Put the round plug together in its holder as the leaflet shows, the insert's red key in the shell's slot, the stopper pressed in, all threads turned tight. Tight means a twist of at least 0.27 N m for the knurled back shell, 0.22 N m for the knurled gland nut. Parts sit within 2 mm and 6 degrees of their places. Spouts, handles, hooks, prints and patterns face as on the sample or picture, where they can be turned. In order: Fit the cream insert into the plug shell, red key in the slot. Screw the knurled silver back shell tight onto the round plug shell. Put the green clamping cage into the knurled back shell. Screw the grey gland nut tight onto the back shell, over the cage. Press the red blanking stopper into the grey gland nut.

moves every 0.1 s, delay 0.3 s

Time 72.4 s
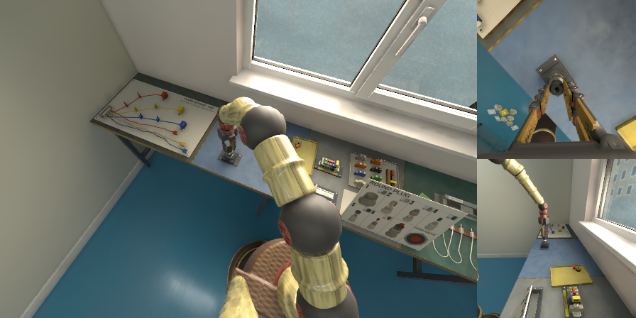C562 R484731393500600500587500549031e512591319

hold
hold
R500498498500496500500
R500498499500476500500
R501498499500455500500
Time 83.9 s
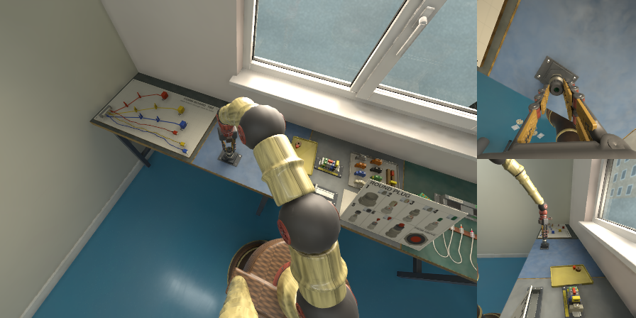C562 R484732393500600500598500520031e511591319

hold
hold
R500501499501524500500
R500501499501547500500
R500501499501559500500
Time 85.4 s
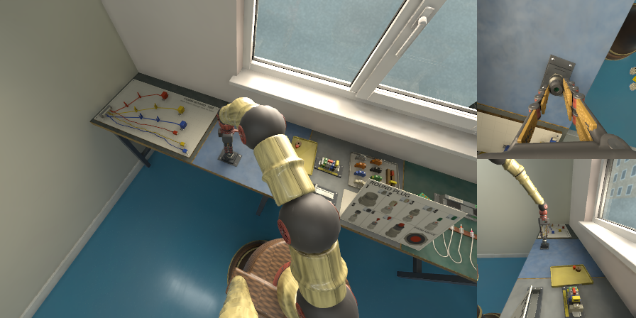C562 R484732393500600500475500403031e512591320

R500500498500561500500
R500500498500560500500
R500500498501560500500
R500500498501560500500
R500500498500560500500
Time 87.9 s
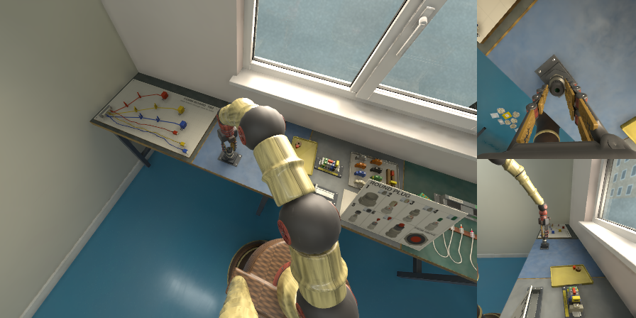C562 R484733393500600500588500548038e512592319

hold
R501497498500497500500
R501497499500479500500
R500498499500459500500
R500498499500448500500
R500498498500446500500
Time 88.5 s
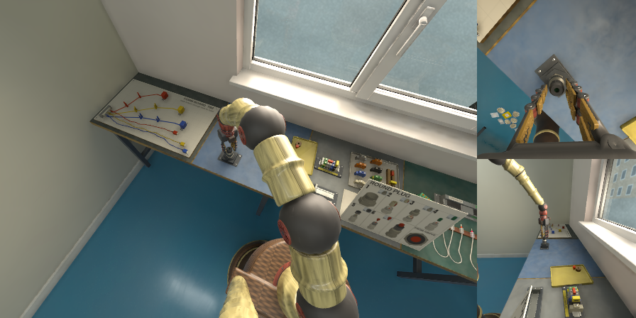C562 R484733393500600500586500552042e512591319

R501498498500446500500
R501498498500446500500
R501498499500446500500
R501498499500446500500
R501498499500446500500
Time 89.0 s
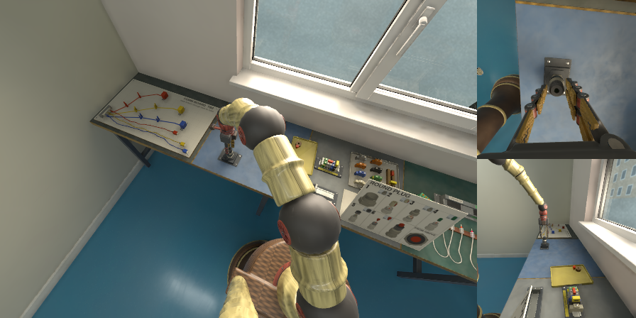C562 R484733393500600500510500599042e511591319

R501498499500446500500
R500498498500447500500
R500498498499447500500
R500497499499446500500
R501498499500446500500
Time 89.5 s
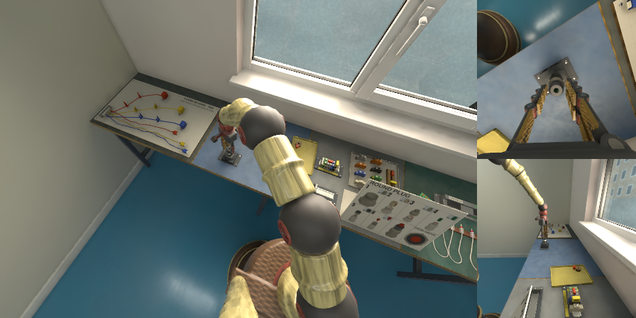C562 R484733393500600501423500564042e511591319

R501498498500446500500
R501498498500446500500
R500497499500446500500
R501498499500447500484
R501498499500447500500
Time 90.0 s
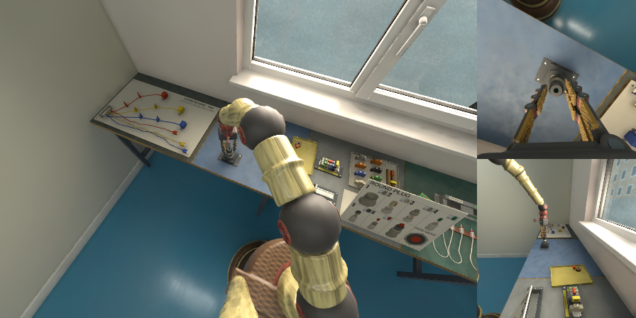C562 R484733393500600500404500473042e511591319

R501498498500450500480
R500498498500467500500
hold
R500498499500498500500
hold
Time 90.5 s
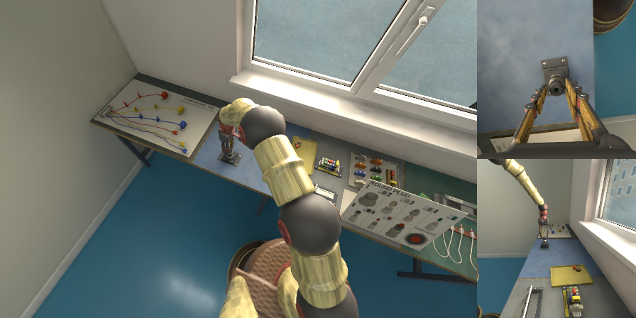C562 R484733393500600500463500407042e512591319

hold
hold
hold
hold
R501500498
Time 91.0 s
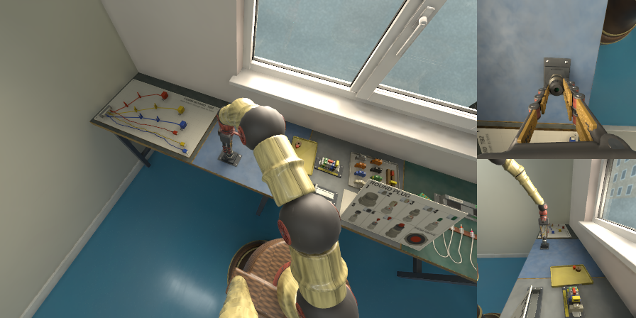C562 R484733393500600500467500406031e511591319

R501501498
hold
R501501498500500500500
hold
hold
R501501498500522500500
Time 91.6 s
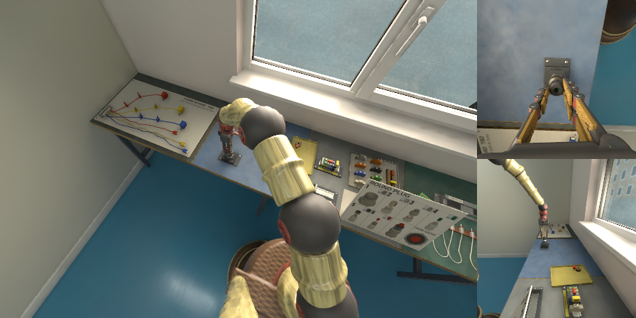C562 R484733393500600500467500406031e511592320

R501501498500545500500
R501501498500555500500
R501501498500556500500
R501501498500556500500
R501501498500556500500
R501501498500556500500
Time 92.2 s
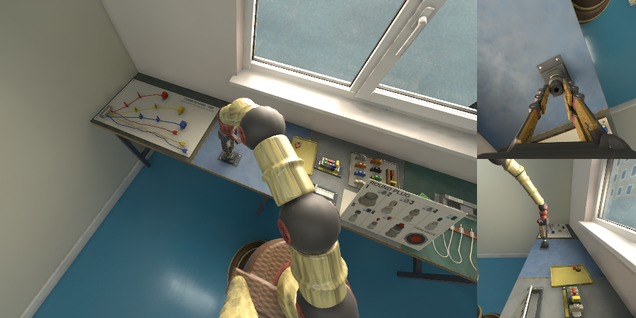C562 R484733393500600500414500449031e512592320

R500501498500557500500
R500501498500557500500
R500501498500556500500
R500501498500556500500
R500501498500555500500
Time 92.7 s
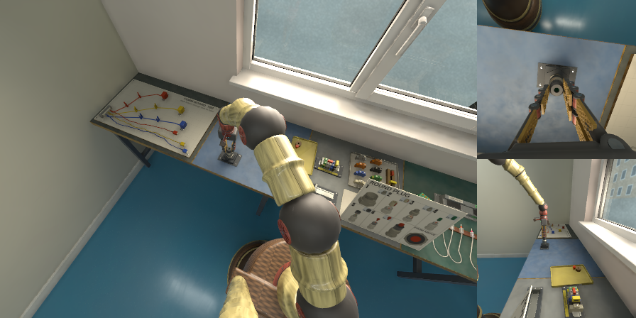C562 R484733393499600500411500545031e512592320

R500501499500546500500
R500501499500536500500
R500501498500531500500
R500501498501530500500
R501501498501530500500
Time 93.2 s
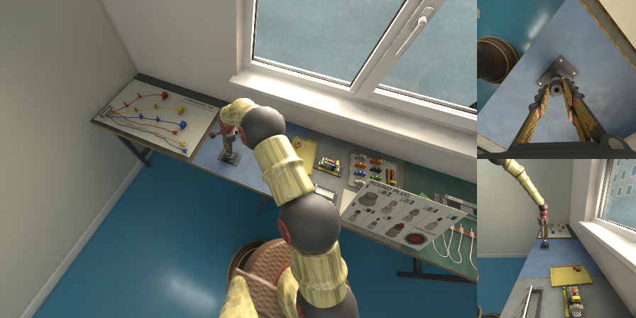C562 R484733393499600500475500597031e511592320

R501501499500530500500
R500501499500531500500
R500501499500529500500
R501501499500520500500
hold
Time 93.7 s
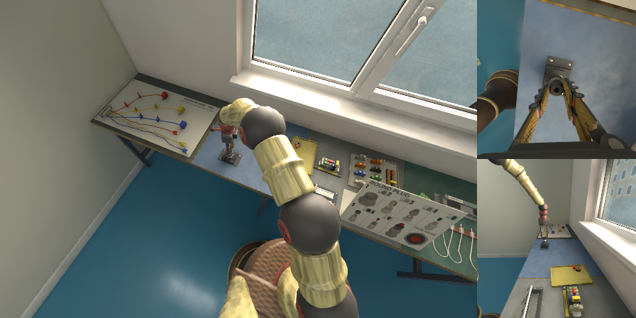C562 R484733393499600500527500596031e512592320

hold
hold
R501500498501502500510
R501500498501501500514
hold
hold
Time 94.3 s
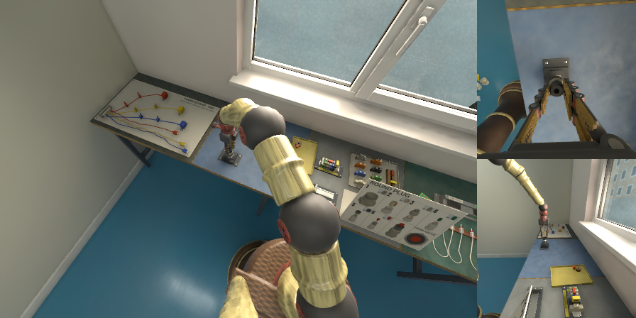C562 R484733393499600500542500591031e512592320

hold
hold
hold
hold
R500497498
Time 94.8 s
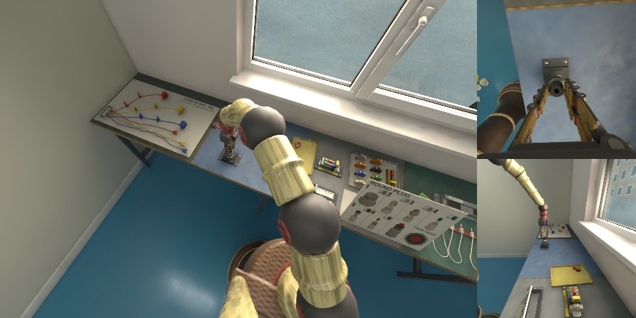C562 R484734393499600500542500591043e512592319

hold
hold
hold
R501491499
R501484499500500500490
R505477499
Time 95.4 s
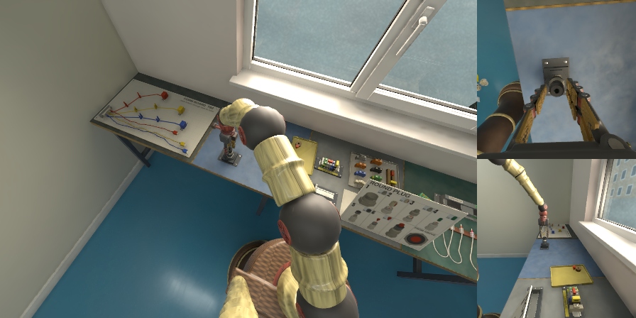C562 R484733393499600500543500590045e512592319

R512477499500499500500
R525482502500497500500
R537491504500496500500
R549500507500495500500
R557504508500495500500
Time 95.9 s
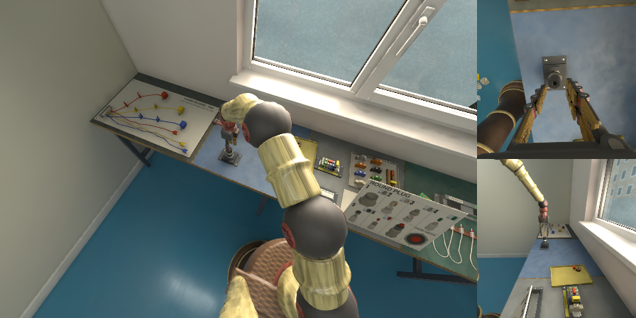C562 R489724394499600501541499591038e516585318

R561506508500495499500
R561506508500494499500
R560507507500494499500
R560507507500495500500
R561506508500495500500
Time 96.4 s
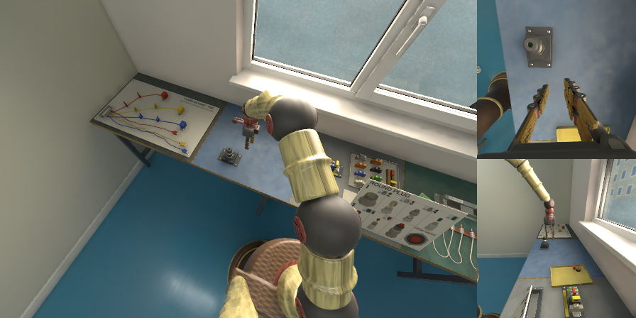C562 R517727398499600501532500595035e530585321

R561506509501495499500
R561506508501495499500
R561507507500494499500
R561506508500494499500
R560507508501495499500
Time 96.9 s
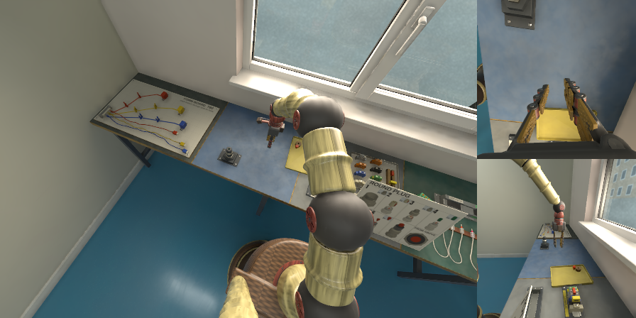C562 R548732402499600501523500597035e547590324

R557508508501495500500
R552510507501495500500
R542514505500495499500
R531517504500495499500
R517518501
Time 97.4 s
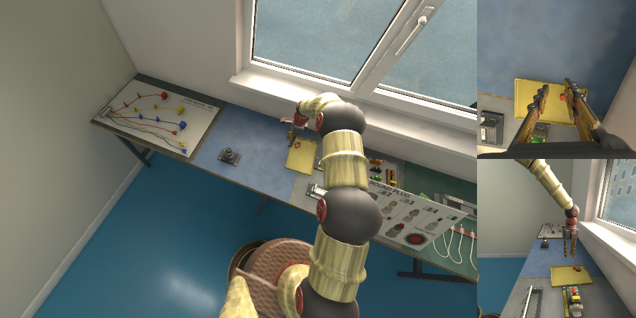C562 R578737407499600501513499599035e564599326

R508514500501498499500
R502508499
hold
R500499499
R501499499
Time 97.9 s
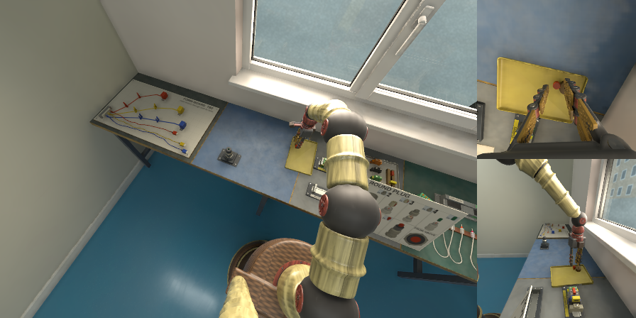C562 R587745408500600500508500600035e569607328

hold
hold
hold
hold
R500502498
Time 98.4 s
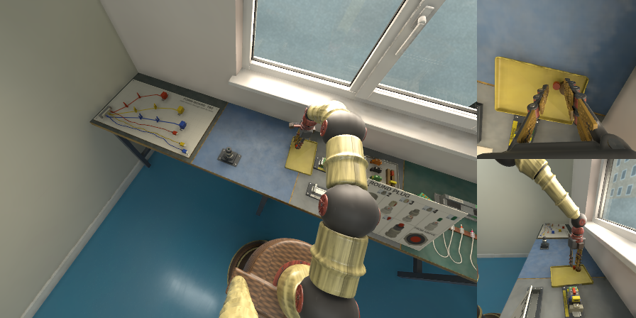C562 R587746408500600501508499600035e569608328

R500506498500500500477
R501508498
R501506499
hold
hold
R500497499501500500482
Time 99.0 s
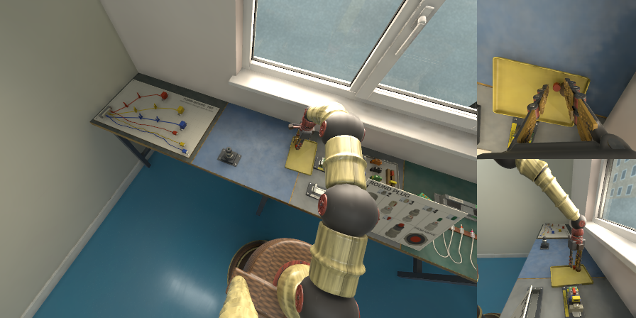C562 R587749408500600500508500600035e569610329

hold
hold
hold
hold
hold
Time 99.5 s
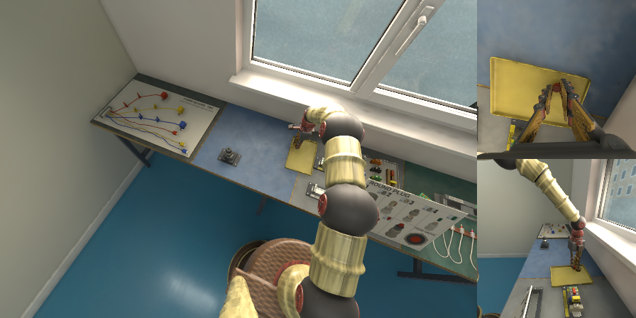C562 R587749408500600501508499600017e569610329

R500491498
R500483498
R499469499
R497460498499499500500
R493455497499498500500
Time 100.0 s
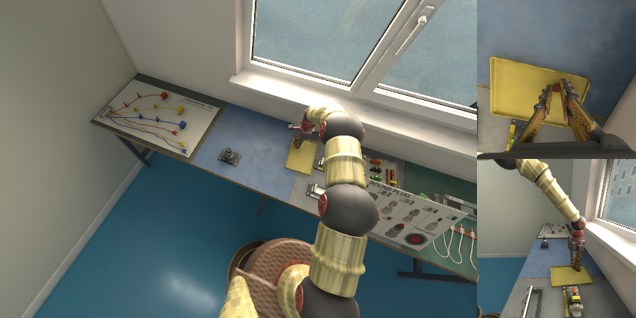C562 R587748408500600501508499600017e569608328

R488458496499497501500
R482465496500496501500
R477472495499495500500
R470480493499495500500
R463485493500495500500
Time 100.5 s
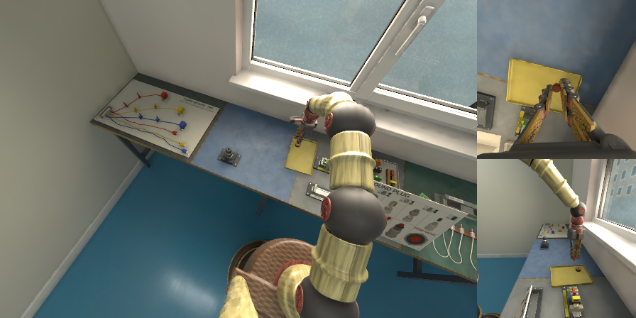C562 R583728407500600501505499600017e565592324

R454491491500495500500
R448494490500495500500
R443496489499495501500
R441496489500495501500
R440497489500495501500
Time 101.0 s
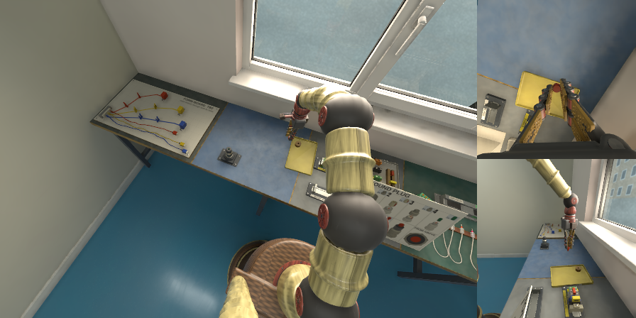C562 R564721405501600501495499600017e553584321

R439496489500495501500
R439496489500495501500
R440496489500495501500
R440496489500495501500
R440496489500495501500
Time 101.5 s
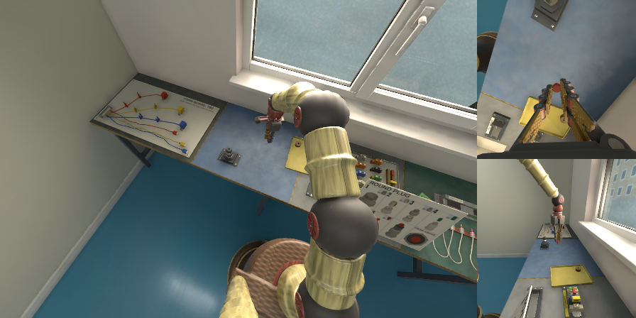C562 R533720400500600501486499599017e537581319

R440496489500495500500
R441497489500495500500
R445499490500495501500
R453502491500496501500
R470506494500497501500
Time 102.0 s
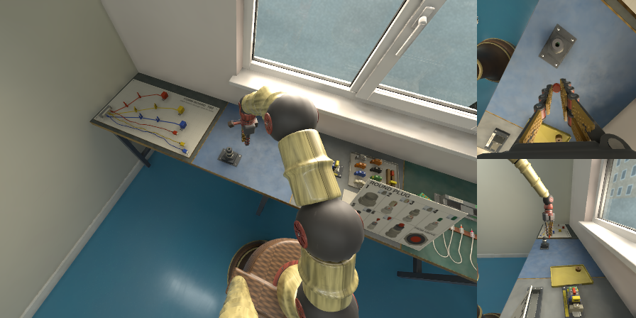C562 R501719395501600501477500597017e520581316

R485508496500498501500
R495505498
R500502498
hold
R501499498
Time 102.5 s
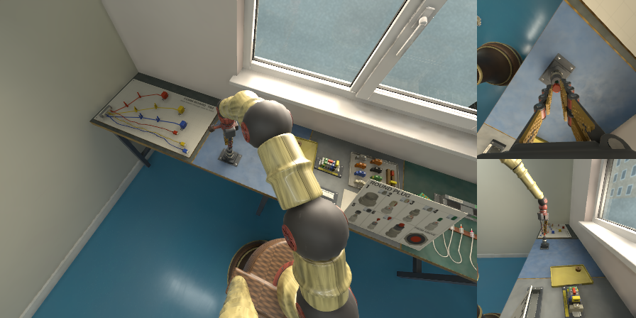C562 R484722393500600500472500596017e513585316

hold
hold
R500500499
R500503499
R500505498
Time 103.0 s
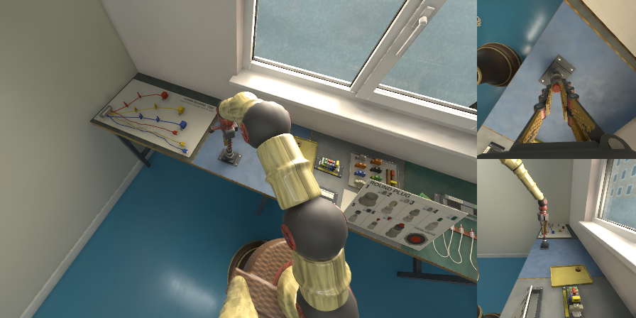C562 R484723393500600500472500596017e513585316

R501506498
R501506498
R501508498
R501508499
R501508498
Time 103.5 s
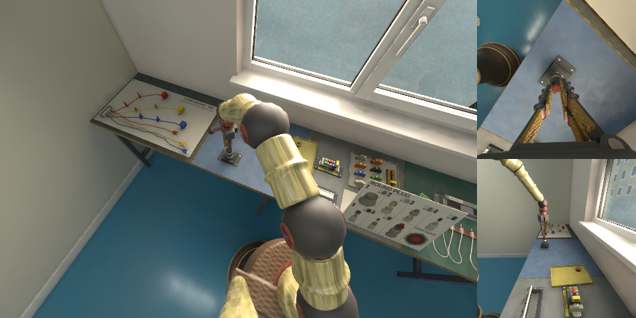C562 R484726393500600500472500596017e512587317

R501510498
R501513498
R501514498
hold
hold
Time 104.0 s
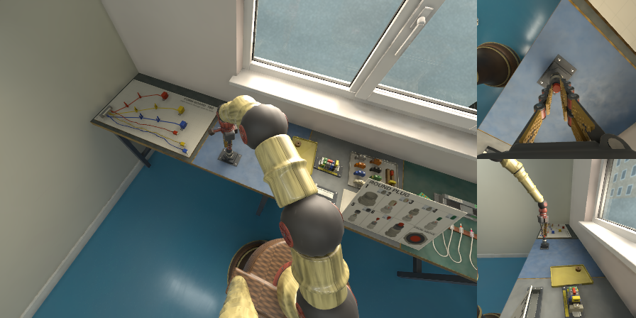C562 R483728395500600501472499596017e511589320

R501510498
R501507498500500500510
R500503498
R500500498501500500514
hold
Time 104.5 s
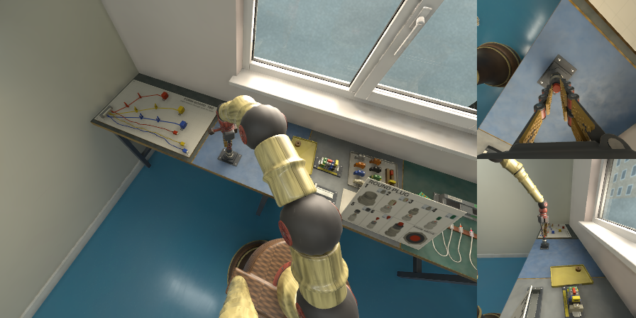C562 R483728395500600500472500596017e511590321

R501497497
hold
R502494497
R501490498
R500485499
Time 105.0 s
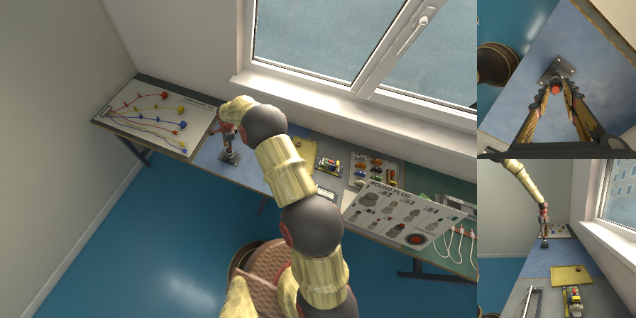C562 R484728393500600500472500596031e512588317

R500477499
R501473497
R502471495
R503474492
R504476488
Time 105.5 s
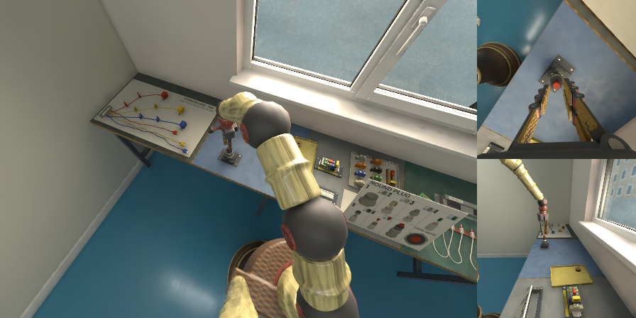C562 R484720392500600501472499596031e513583315

R504477486
R506478481
R507479479
R507482481
R505486485
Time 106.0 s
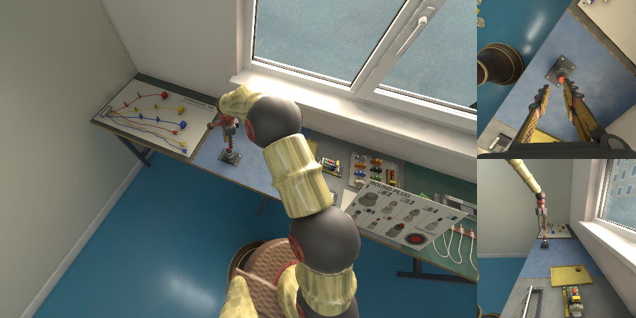C562 R486708387500600501472499596031e515572309

R503492491
hold
hold
hold
hold
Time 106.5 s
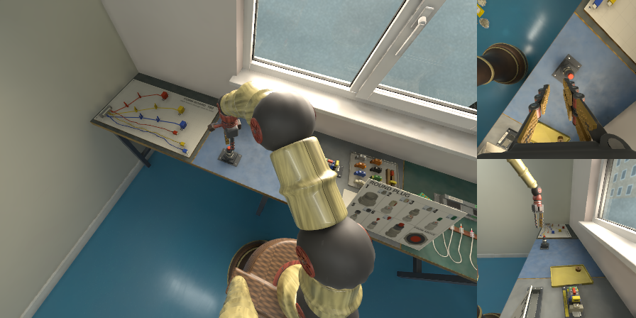C562 R487703381500600501472499596031e517566304

hold
R501498498
hold
hold
hold
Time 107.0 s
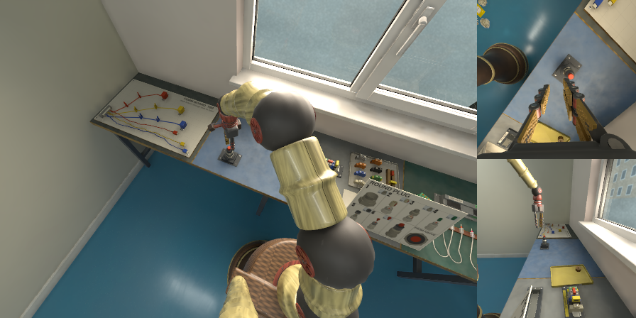C562 R487703381500600501472499596031e517566304

hold
hold
hold
hold
hold
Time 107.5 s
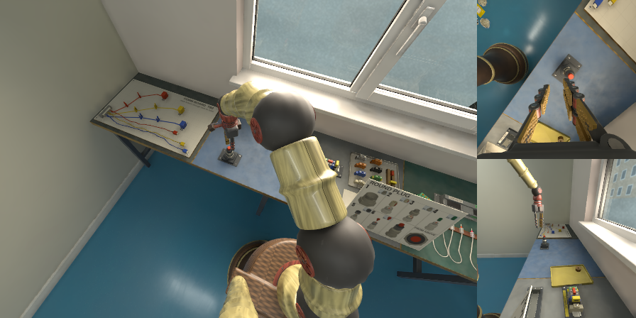C562 R487703381500600501472499596031e517566304

done
